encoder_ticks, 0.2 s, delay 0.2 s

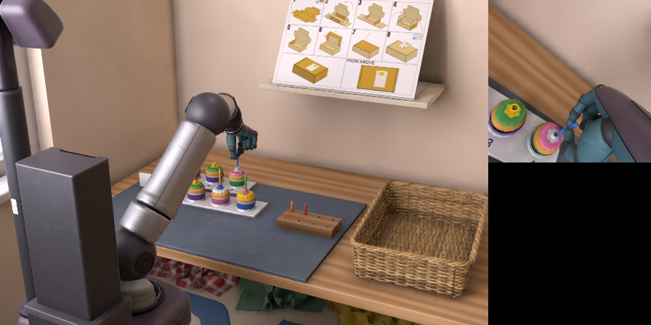R joints 15 44 42 70 -50 40 35, 728 111 105, 6 2 -100, 100 6 6, 0, tips 17 36 106, 19 53 109, 7 44 69, -10 41 61, -21 40 55. Torso joints 521. Camera -892 -821 830, 81 46 -37, 49 -87 -2
2216,2547,2525,2845,1479,2498,2442,0,17,36,106,19,53,109,7,44,69,-10,41,61,-21,40,55,521

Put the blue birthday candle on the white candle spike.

2212,2552,2517,2852,1473,2486,2450,0,18,39,105,20,50,107,7,44,69,-10,41,61,-21,40,55,521
